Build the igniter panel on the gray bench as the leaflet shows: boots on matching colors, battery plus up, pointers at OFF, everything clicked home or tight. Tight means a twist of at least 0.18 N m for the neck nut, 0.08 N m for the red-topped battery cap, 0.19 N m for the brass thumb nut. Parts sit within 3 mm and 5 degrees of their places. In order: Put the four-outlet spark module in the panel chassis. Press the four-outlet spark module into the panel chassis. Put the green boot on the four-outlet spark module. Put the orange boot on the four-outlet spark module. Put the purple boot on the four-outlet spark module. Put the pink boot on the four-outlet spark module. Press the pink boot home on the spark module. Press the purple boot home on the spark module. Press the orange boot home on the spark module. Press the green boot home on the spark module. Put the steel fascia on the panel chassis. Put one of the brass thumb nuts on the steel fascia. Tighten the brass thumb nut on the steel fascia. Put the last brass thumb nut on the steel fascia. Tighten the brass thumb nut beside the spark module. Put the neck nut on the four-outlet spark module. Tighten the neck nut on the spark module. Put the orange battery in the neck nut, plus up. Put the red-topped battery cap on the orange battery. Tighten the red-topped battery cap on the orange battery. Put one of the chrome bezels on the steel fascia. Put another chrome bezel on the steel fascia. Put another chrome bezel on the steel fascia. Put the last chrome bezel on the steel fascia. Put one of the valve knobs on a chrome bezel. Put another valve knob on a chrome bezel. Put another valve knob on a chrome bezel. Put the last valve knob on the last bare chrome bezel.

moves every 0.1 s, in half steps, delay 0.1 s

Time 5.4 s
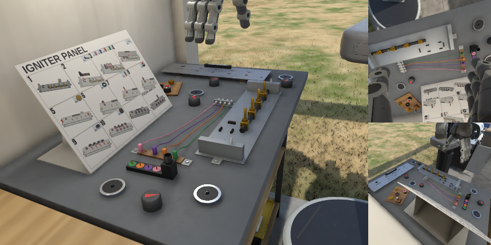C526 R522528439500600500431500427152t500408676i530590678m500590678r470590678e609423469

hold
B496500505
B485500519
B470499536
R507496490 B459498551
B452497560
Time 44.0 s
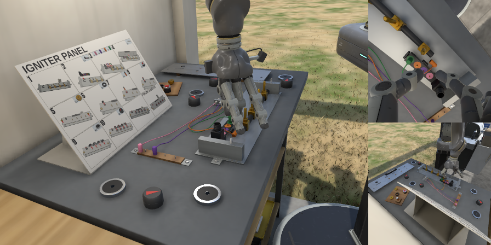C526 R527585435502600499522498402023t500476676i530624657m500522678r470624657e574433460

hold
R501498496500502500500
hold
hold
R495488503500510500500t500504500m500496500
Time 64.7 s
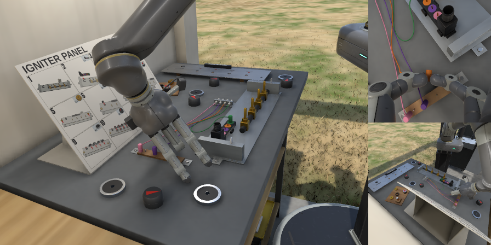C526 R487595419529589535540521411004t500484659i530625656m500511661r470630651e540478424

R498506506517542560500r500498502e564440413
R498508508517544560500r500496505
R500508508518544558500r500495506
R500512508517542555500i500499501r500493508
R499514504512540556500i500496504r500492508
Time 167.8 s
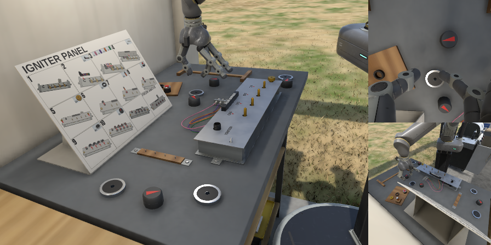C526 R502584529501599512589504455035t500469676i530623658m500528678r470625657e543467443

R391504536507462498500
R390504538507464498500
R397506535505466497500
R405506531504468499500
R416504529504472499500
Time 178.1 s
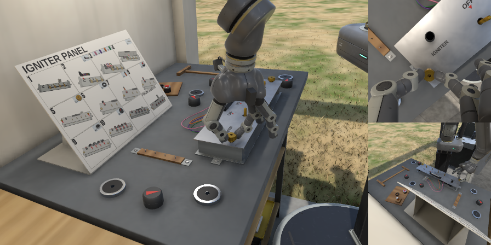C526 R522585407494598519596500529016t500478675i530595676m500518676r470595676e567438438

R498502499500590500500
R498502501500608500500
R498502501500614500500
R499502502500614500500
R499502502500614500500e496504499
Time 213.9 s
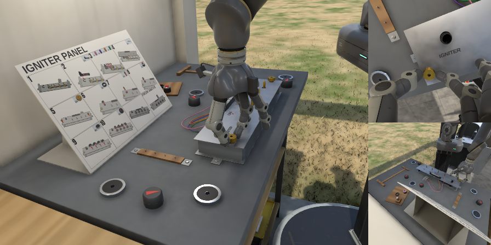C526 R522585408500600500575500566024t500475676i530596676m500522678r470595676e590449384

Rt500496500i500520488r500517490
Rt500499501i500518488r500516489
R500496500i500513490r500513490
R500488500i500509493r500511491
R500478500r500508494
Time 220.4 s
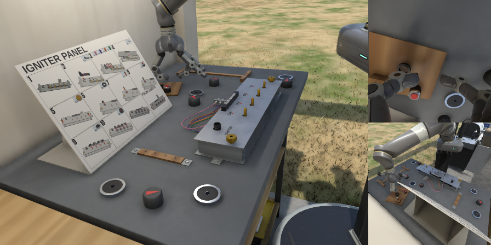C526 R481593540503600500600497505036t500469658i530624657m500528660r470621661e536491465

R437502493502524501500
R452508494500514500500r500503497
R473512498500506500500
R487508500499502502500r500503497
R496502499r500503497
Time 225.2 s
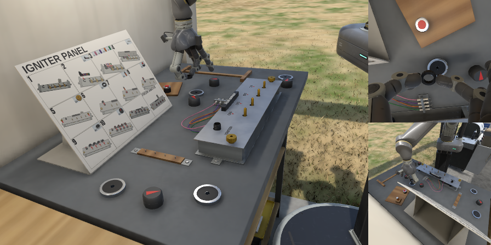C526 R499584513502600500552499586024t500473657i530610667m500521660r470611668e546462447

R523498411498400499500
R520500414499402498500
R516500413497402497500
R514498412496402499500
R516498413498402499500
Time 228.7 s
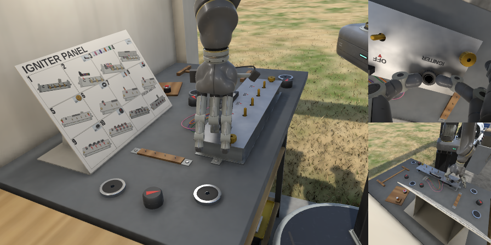C526 R515589425499600501479501402023t500475657i530610667m500521660r470611668e569437437

R499504502498526499500
R499504502500546500500
R499504502500566500500
R499504502500588500500
R499504502500606500500
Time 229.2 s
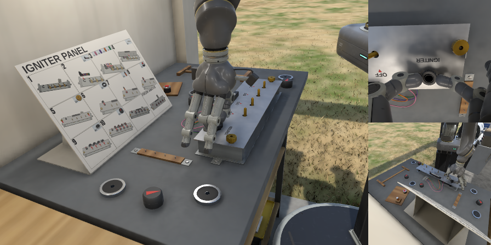C526 R515589425500600501441500419023t500475657i530610667m500521660r470611668e569437434

R499506502500612500500
R499506502498612499500
R499504502498610499500
R499504504500610500500
R499506502500612500500e505512449
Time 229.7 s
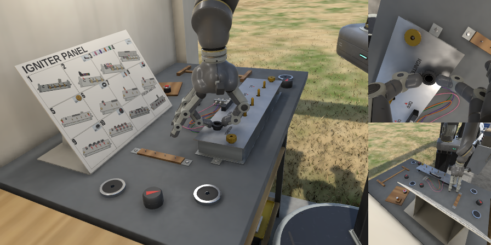C526 R515589426501600500401501512023t500475657i530610667m500521660r470611668e570438424

R499506502500610500500
R499506502502592501500
R499504502502570501500
R499504502500540500500
R499506502
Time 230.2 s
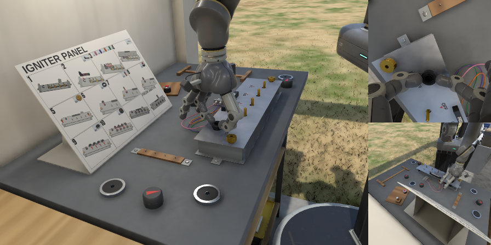C526 R515589426501600500443501582023t500475657i530610667m500521660r470611668e572441413

hold
hold
R500500500500500500500
hold
Rt500501501m500495498
hold
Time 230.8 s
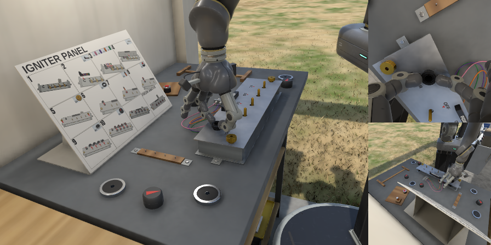C526 R515588426501600499445502584023t500474657i530610667m500521660r470611668e572441413

R500500500
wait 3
R500504500t500501500m500497499
R500506500502498501500t500501500m500499500
R502504501501492502500t500499500m500501500
R502500501501480502500t500497501m500502500
R502494501500444500500t500495501m500503500
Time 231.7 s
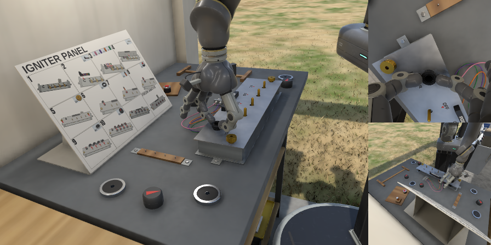C526 R515588426500600500441501581024t500474657i530610667m500522660r470611668e573441413

R501490498500416500500t500494501i500501499m500505500r500501499
R500490500499440502500t500497500i500507495m500506500r500507495
Ri500510493m500504500r500510492
R500500500500498500500i500511492r500511492
Ri500508494r500508494
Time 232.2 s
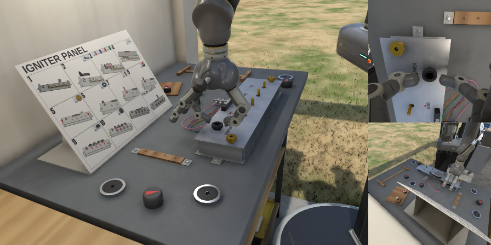C526 R515587426500600500412500548035t500469658i530618662m500528660r470618662e573438419

R500500500500494500500t500506500i500505496m500496500r500505496
R500500500500454500500m500495500
R500502500500410500500i500501499m500495500
R499502502500390500500t500503500m500496500
R499500502500388500500t500502500
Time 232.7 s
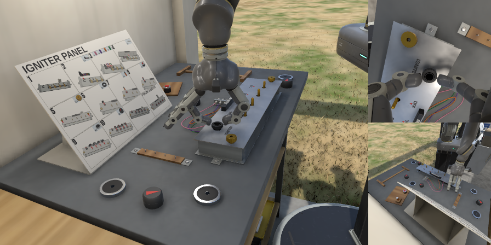C526 R515587426500600500400500502025t500475658i530624657m500523660r470623659e572437423

R500498500500388500500t500499500i500499501m500497499r500501499
R500500500500390500500t500500499i500494505m500497498r500499501
R500500500500390500500t500499500i500499500m500499500r500502498
R502500501500390500500t500501499i500497502m500497499r500500499
R502500501500390500500t500501500i500496504r500498501e494500534
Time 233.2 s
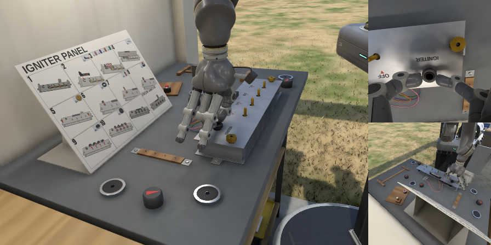C526 R515587426500600500452500412023t500475658i530621660m500521660r470622660e570436435

R501500502500390500500i500496504r500497502
R499500502500390500500t500501501i500504497m500499500r500503497
R499500502500388500500
R499500502500388500500i500505496r500508494
R500500500500390500500i500503497m500499499
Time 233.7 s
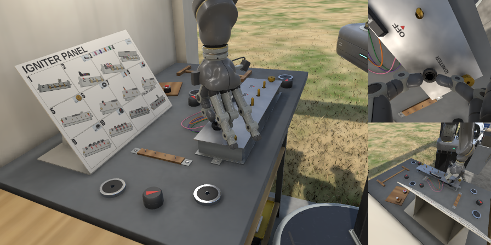C526 R515587426500600500555500417023t500476658i530623659m500522661r470615665e568437445

R500500500500390500500
R500500500500392500500r500505496e494508532
R499500502500410500500r500505496
R500502500500432500500r500505496
R500506500500462500500
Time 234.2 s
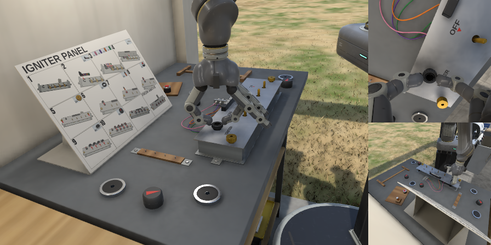C526 R515587426500600500600500498022t500476658i530625657m500522660r470622659e566439455

R500508500500492500500
R501506498500526500500m500499500
R501504498500556500500
R500504500500582500500
R498504499500600500500t500502499i500496503m500497499r500497503
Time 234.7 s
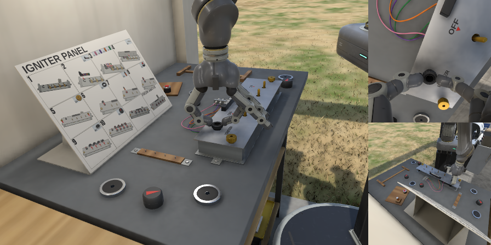C526 R515588426500600500598500481022t500476658i530625657m500522659r470625657e566439455

R498504499500606500500i500493506r500494505
R498504499500608500500i500493506r500494505
R498504499500608500500i500493505m500497500r500495504
R498504499500608500500i500493505r500495504e505496456
R498504499500608500500i500494504r500494504
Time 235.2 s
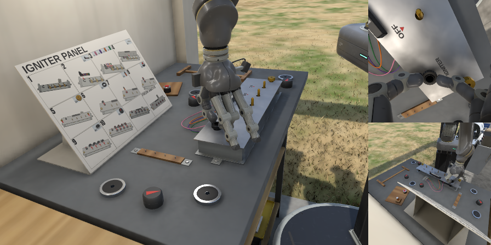C526 R516588426500600500536500407023t500476658i530616664m500522659r470618662e567437446

R496504499500608500500
R496504501500608500500
R498504501500606500500i500498501r500497502
R498504501500608500500
R497504503500608500500
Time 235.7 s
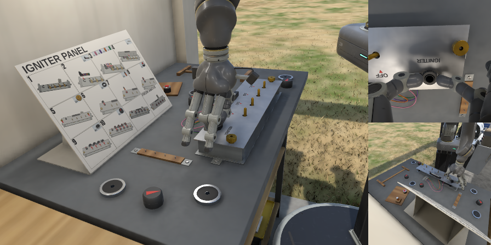C526 R515588425500600499440499420022t500476658i530611667m500522659r470612667e569437435

R497504503501608498500
R499504504501608498500
R499504504500608500500e507508450
R499504504502608501500
R501504504502608501500
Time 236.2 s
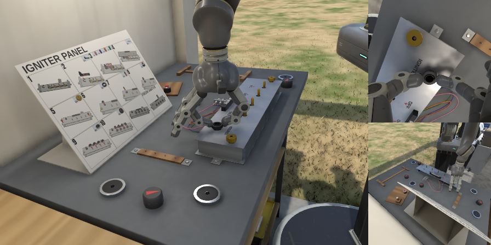C526 R515588425500600500400500510023t500476658i530610668m500522659r470610668e571438424

R501504502500608500500
R501504502500608500500
R500504500500604500500
R498504499500590500500
R499502502500570500500
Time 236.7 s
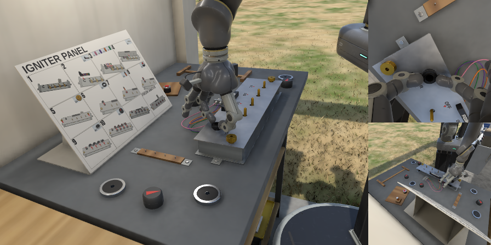C526 R515588426500600500454500589022t500476657i530610668m500522659r470610668e573441411

R498502501500540500500
hold
hold
R500498500
R500496500500494500500
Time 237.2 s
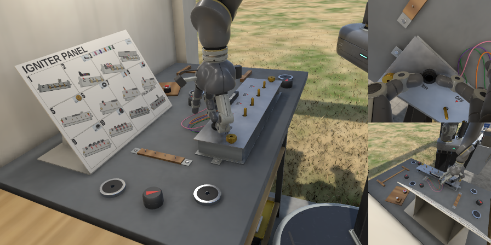C526 R515588426500600500477500597022t500476658i530610668m500521659r470610668e574442407

R500496500500454500500
R499496502500410500500
R499496502500392500500m500497499
R500498500500388500500
R500498500500390500500
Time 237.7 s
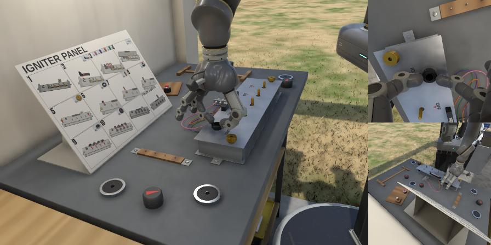C526 R515588426500600500420500561022t500476658i530610667m500521660r470610668e573439415

R500498500498390499500
R500498500498390499500
R500500500500390500500i500501500r500501499
R500500500500390500500
R500500500500390500500t500502500i500502499r500502499e493498536
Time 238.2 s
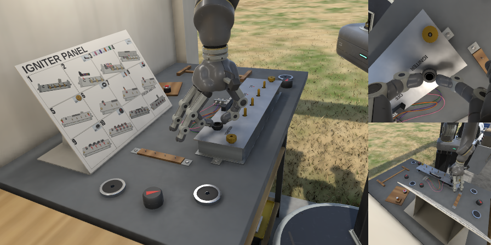C526 R515588426500600500409500458021t500476658i530611667m500521660r470610668e571437427

R499500502500390500500i500502499m500498499r500503498
R502500501500390500500t500501500i500503498r500503498
R502500501500390500500i500504497m500498499r500503498
R500500500500388500500i500504497r500504497
R499500502501390498500i500504497m500498499r500504497
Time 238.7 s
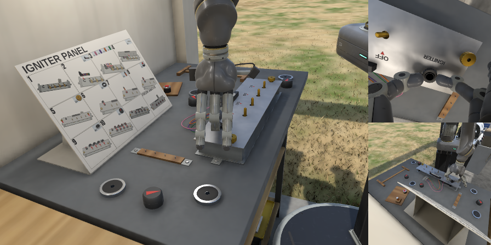C526 R515587426499600500494500400022t500477658i530615665m500522660r470615665e569436438

R499500502501390498500r500504497
R500502500498390499500i500503498m500498499e493504536
R502502501498390499500i500501499m500497498r500501499
R500500500500390500500t500499500i500506495m500499500r500506495
R500500500500394500500
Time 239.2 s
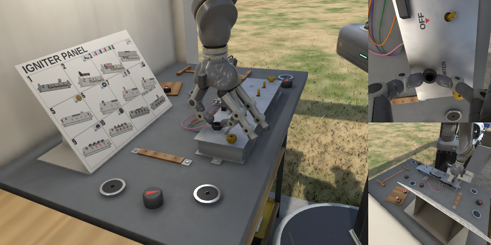C526 R515588426500600500585500448022t500477658i530619662m500522660r470619662e567438449

R500500500500422500500
R499500502500468500500i500502498
R500500500
Rt500501500
R500500500500500500500
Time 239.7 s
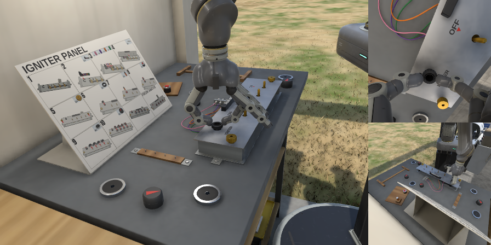C526 R515588426500600500600500491022t500476658i530624657m500521660r470624657e566439455

R500502500
R501502498500494500500
R501500498500476500500
R500500500500466500500
R500506500500478500500
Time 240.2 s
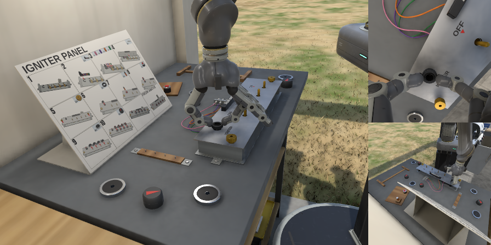C526 R515588425500600500600500503022t500476658i530625657m500521660r470624657e566439455

R500510500500500500500t500500499
R500508500500532500500
R500508500500560500500
R500506500500586500500t500501500
R500504500500602500500
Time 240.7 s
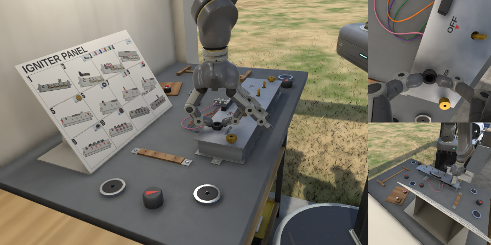C526 R515588425500600500597500478022t500476657i530625657m500522659r470624657e565439454

R500504500500606500500m500499501
R500504500500608500500
R500504500500608500500
R502504501500608500500m500498501
R502504501500606500500e506498454
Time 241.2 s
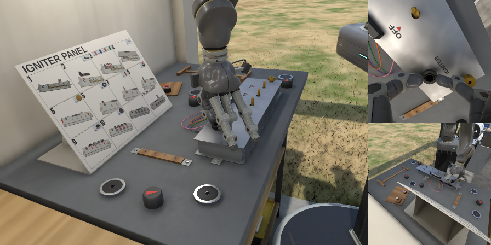C526 R515589425500600500532500405023t500476657i530625657m500522660r470624657e567438445

R502504501500606500500t500502501
R500504500500606500500
R500504500501608498500
R500506500501608498500
R500506500500606500500
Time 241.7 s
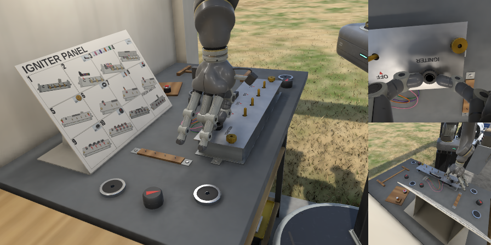C526 R515588425500600500436500423022t500476658i530625657m500522661r470624657e569437434

R502506501502606501500
R500506500502608501500m500497500
R500506500500608500500
R500506500500606500500
R500506500500606500500
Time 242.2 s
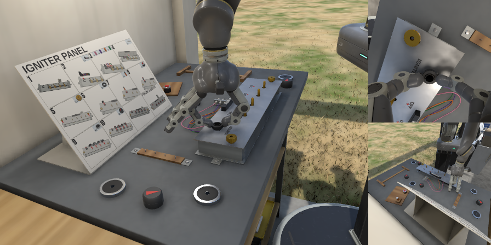C526 R515589426500600500401500515022t500477658i530625657m500522661r470624657e571438423

R500506500500606500500m500497499e508514448
R500506500500608500500
R500506500500602500500
R500506500502586501500
R500504500502562501500
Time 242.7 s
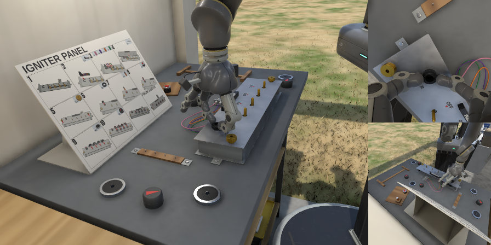C526 R515589425500600500457500590022t500476658i530625657m500522660r470624657e573441411

R500504500500532500500
Rt500502499m500496499
hold
hold
R500500500
R500496500500494500500
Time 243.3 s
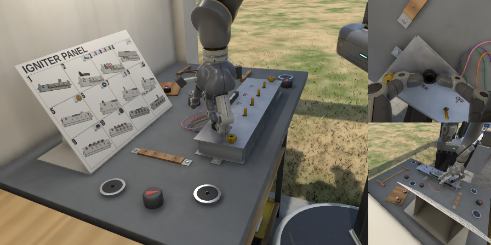C526 R515589425500600500476500597022t500476658i530625657m500522660r470624657e574442407

R500496500500454500500m500496499
R500498500500410500500
R500498500500392500500
R500498500500388500500
R500500500500390500500
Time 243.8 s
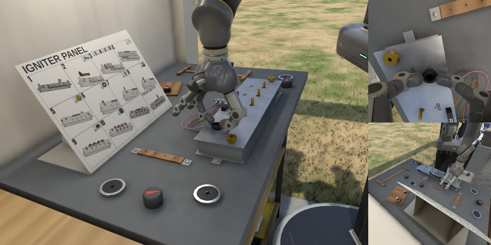C526 R515588426500600500420500560021t500477658i530625657m500521661r470624657e573439414

R500500500500390500500m500496498
R500500500500390500500
R500500500499390498500
R500500500499390498500
R500500500500390500500
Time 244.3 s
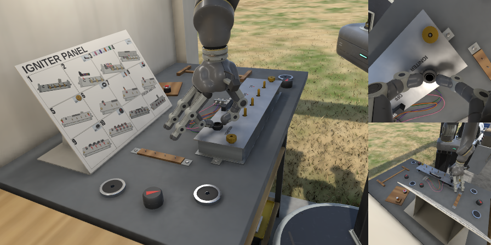C526 R515588425500600500409500458021t500476658i530625657m500521660r470624657e571437427

R502500501500390500500e494498534
R502500501500390500500t500502498
R500500500498390499500
R500500500498390499500
R500500500500390500500
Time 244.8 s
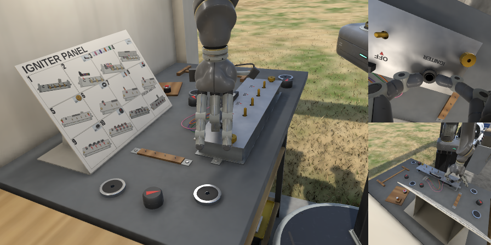C526 R515588425500600500494500400022t500476658i530625657m500521660r470624657e569437438

R500500500500390500500
R500500500500390500500
R499500502500390500500t500503499m500497498e494506532
R499500502500390500500
R500500500500394500500
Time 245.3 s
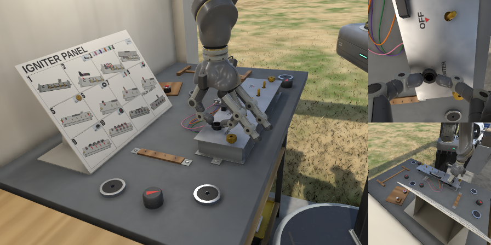C526 R515588425500600500585500448022t500476658i530625657m500521660r470624657e567438449

R500500500500410500500
R500502500500432500500
R500506500500462500500t500503499
R500510500500492500500
R500510500500528500500m500496499
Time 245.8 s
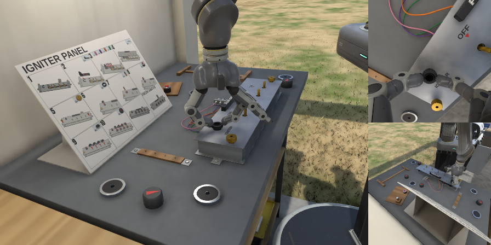C526 R515588425500600500600500510022t500477658i530625657m500522659r470624657e565440456

R500508500498558499500
R502508501500582500500
R502508501501600498500m500495500
R500508500501606498500
R500508500500608500500e503496455
